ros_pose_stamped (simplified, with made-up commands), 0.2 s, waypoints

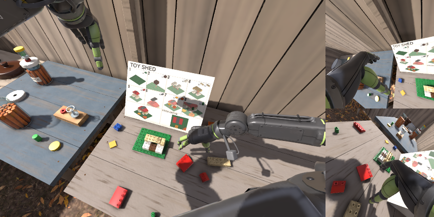R 315 -220 70, 0 1 -100, 42 91 1, 96, tips 15 -12 123, 24 106 124, 6 106 125, -10 41 66, -21 39 59. L 528 55 431, 0 0 -100, -100 0 0, 96, tips 15 12 123, 21 -106 124, 4 -106 125, -13 -107 122, -28 -104 102. Base. Camera 97 -22 653, 62 -17 -77, -26 -96 0
right_pose: {position: {x: 0.3150, y: -0.2203, z: 0.0704}, orientation: {x: -0.214, y: -0.977, z: -0.005, w: 0.002}}
right_gripper: {position: 0.0960}
right_thumb: {thumb_x: 0.0147, thumb_y: -0.0121, thumb_z: 0.1227}
right_index: {index_x: 0.0236, index_y: 0.1059, index_z: 0.1239}
right_middle: {middle_x: 0.0065, middle_y: 0.1061, middle_z: 0.1252}
right_ring: {ring_x: -0.0096, ring_y: 0.0405, ring_z: 0.0656}
right_little: {little_x: -0.0215, little_y: 0.0389, little_z: 0.0594}
left_pose: {position: {x: 0.5283, y: 0.0549, z: 0.4311}, orientation: {x: 0.707, y: -0.707, z: -0.001, w: 0.000}}
left_gripper: {position: 0.0960}
left_thumb: {thumb_x: 0.0150, thumb_y: 0.0120, thumb_z: 0.1231}
left_index: {index_x: 0.0211, index_y: -0.1056, index_z: 0.1242}
left_middle: {middle_x: 0.0040, middle_y: -0.1062, middle_z: 0.1253}
left_ring: {ring_x: -0.0126, ring_y: -0.1069, ring_z: 0.1215}
left_little: {little_x: -0.0282, little_y: -0.1044, little_z: 0.1022}
base: {forward: 0.0000, left: 0.0000, turn_left: 0.000}

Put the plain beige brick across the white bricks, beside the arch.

right_pose: {position: {x: 0.2880, y: -0.2604, z: 0.0666}, orientation: {x: -0.197, y: -0.980, z: -0.006, w: 0.003}}
right_thumb: {thumb_x: 0.0143, thumb_y: -0.0130, thumb_z: 0.1227}
right_index: {index_x: 0.0236, index_y: 0.1063, index_z: 0.1241}
right_ring: {ring_x: -0.0097, ring_y: 0.0406, ring_z: 0.0654}
right_little: {little_x: -0.0214, little_y: 0.0388, little_z: 0.0596}
left_pose: {position: {x: 0.5279, y: 0.0550, z: 0.4313}, orientation: {x: 0.707, y: -0.707, z: 0.000, w: 0.001}}
base: {forward: -0.0001, left: 0.0001, turn_left: 0.000}
